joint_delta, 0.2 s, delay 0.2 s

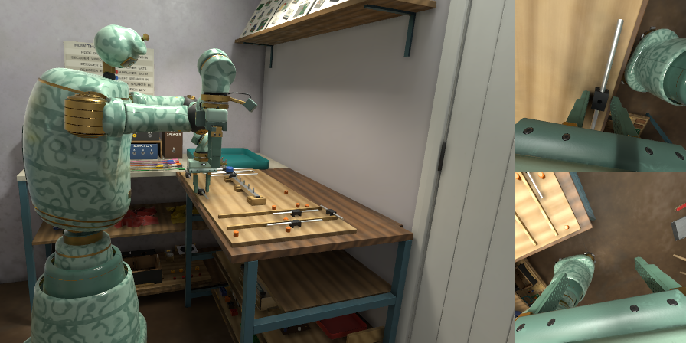R joints 98 -24 60 114 9 161 17, 412 -390 271, 0 0 -100, 0 -100 0, 110. L joints 105 36 -114 120 105 -82 30, 412 136 37, 0 0 -100, -98 -19 0, 36. Torso joints 249. Base. Camera 339 -1235 440, 21 95 -23, 98 -20 6

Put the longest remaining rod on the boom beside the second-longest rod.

L500500500500500500500464 B500500500
